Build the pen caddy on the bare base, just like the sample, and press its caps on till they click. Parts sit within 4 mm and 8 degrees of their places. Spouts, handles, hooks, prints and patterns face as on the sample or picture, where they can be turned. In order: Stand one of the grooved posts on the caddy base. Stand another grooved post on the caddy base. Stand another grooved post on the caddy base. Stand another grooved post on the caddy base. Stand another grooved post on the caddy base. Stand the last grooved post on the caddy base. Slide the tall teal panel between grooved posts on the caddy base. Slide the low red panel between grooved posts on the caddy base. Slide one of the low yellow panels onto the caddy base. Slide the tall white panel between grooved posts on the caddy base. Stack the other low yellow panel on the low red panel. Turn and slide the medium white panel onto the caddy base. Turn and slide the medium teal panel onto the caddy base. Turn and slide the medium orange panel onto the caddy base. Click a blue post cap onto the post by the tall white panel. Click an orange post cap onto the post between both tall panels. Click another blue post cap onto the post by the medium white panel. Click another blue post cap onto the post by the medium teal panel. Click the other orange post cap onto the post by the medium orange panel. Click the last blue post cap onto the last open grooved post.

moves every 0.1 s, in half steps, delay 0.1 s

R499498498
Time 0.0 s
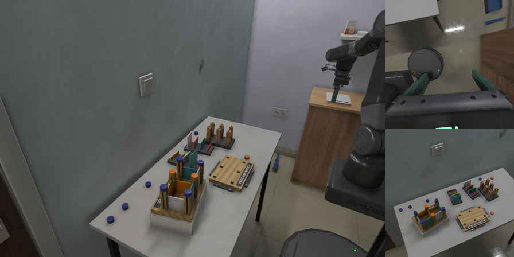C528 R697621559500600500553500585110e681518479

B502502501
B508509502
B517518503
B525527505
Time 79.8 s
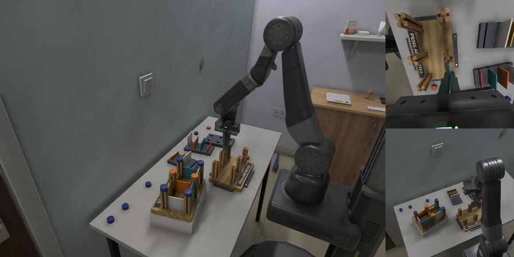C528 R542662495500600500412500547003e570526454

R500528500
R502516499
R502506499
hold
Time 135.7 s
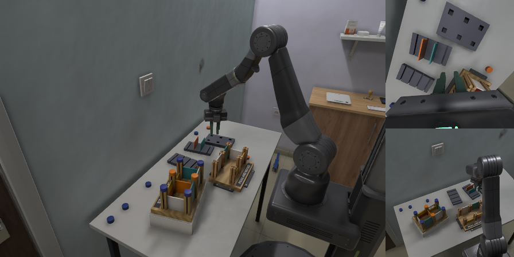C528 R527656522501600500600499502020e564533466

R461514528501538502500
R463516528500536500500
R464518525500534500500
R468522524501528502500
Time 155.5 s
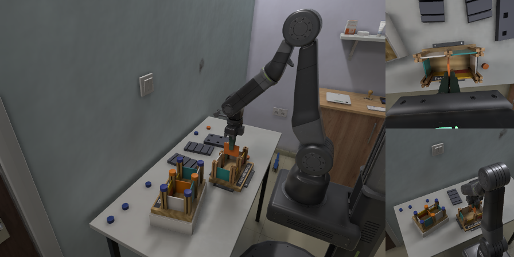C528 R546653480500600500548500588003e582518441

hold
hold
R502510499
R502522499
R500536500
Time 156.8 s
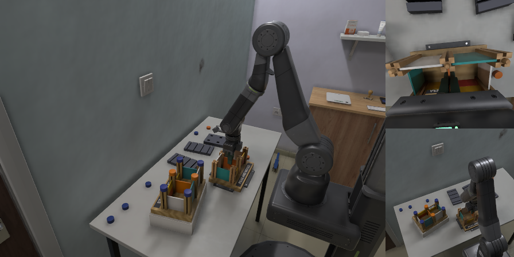C528 R546673480500600500548500588003e564528452

hold
hold
R500500500500500500538
hold
hold
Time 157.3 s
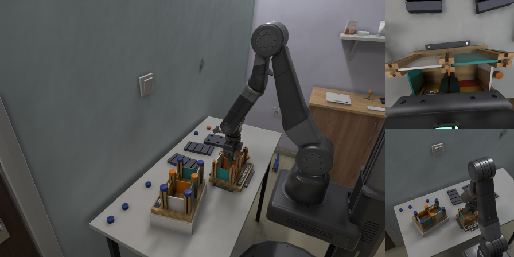C528 R546673480500600500548500588003e563528452

hold
hold
hold
R501492497
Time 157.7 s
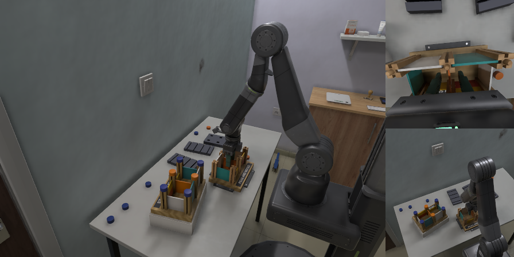C528 R546674481500600500548500588041e563528452

R501478497
R502456499
R499428498
R494408494500498500500
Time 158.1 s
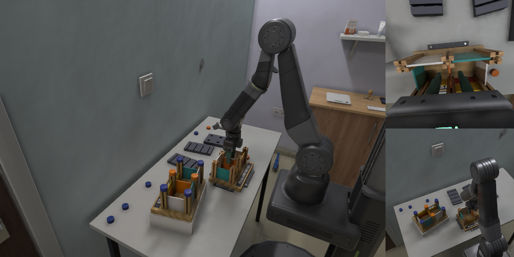C528 R546667480500600500548500588041e567525450

R483400489
R466402482500496500500
R448412473500494500500
R431432465499494498500
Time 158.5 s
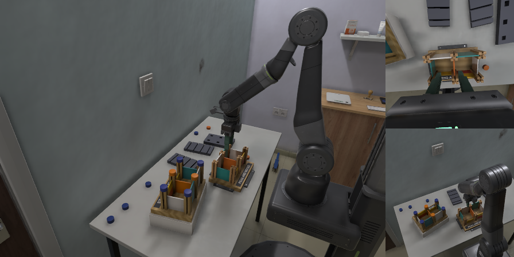C528 R540645477500600501545500589041e585517438

R415454457497494499500
R405476452498494501500
R403492451
R403500451500496500500
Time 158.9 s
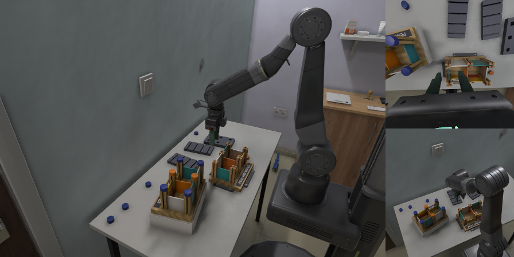C528 R518636467500600500542500591041e581518433

R403502451500494500500
R403504451499494503500
R405504451499494503500
R405502451500494500500
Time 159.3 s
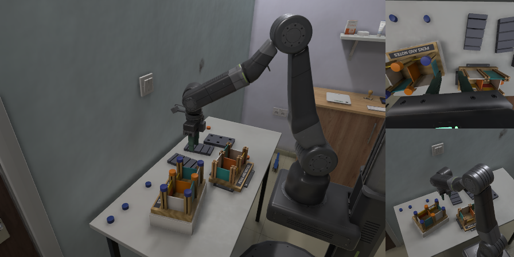C528 R497637456500600500537500593041e567523431

R405502451500494500500
R403502451499496503500
R405500451499496503500
R405500451498494501500
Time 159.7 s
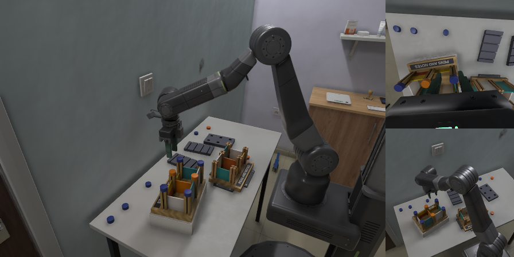C528 R475637445500600500534500594041e552531427

R405502452500494500500
R405506452501496502500
R407510452499496503500
R412524454499494503500
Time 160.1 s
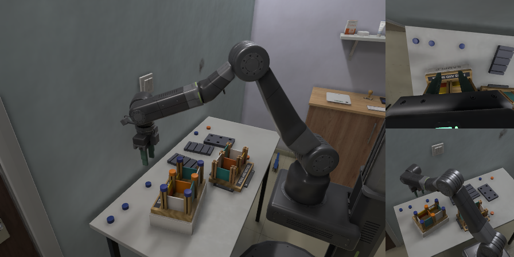C528 R453639434500600500530500595041e537542422

R418544459501494502500
R431566465500494500500
R446584472498494501500
R462594481499496503500
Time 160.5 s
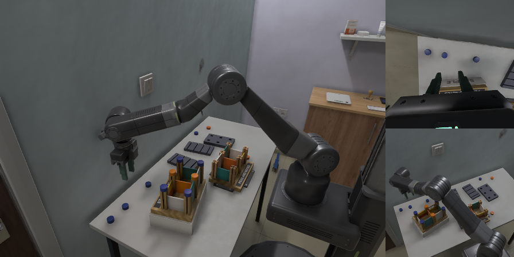C528 R437653426501600500526500597041e522559417

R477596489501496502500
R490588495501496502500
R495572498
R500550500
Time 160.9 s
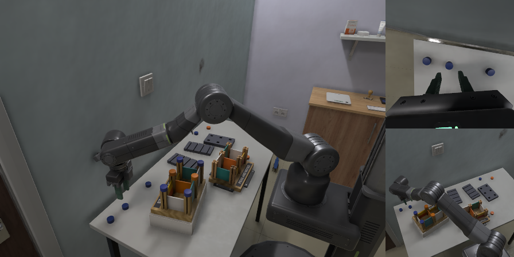C528 R433671424500600501523499597041e516569416

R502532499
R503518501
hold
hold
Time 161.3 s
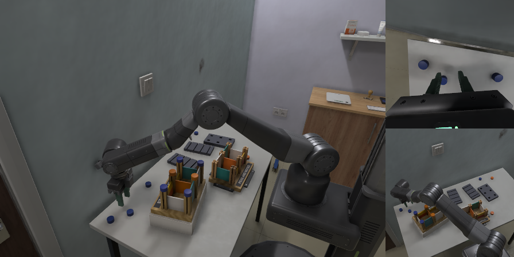C528 R433678424500600500524500597041e514574415

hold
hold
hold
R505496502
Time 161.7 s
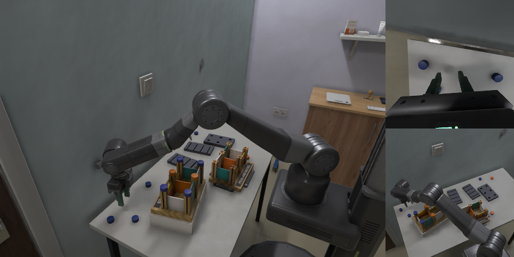C528 R433678424500600500524500597041e514574416

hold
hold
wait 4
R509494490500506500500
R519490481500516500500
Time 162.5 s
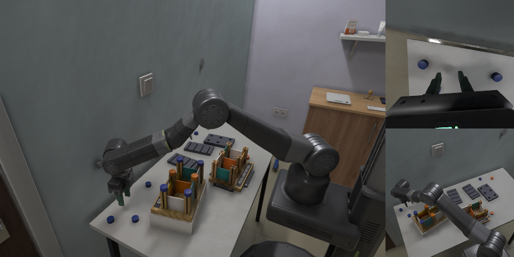C528 R433677424500600500524500597041e514573416

R527486469500526500500
R532484465500534500500
R534484463500536500500
R534486463498536501500
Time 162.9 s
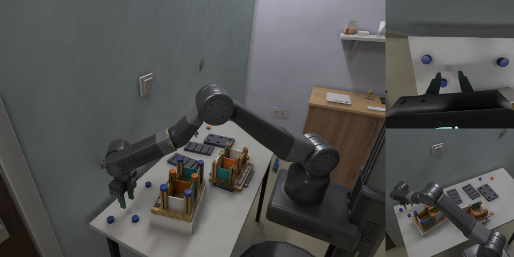C528 R438675418500600501541499591041e517568412

R531494462498538501500
R531502466500536500500
R522512478500524500500
R511518490500512500500
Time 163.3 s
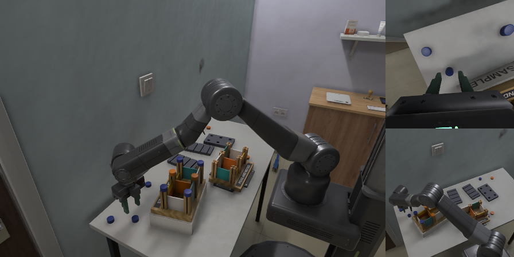C528 R445675409500600500566500575041e522563407

R506516498
hold
R503500501
hold
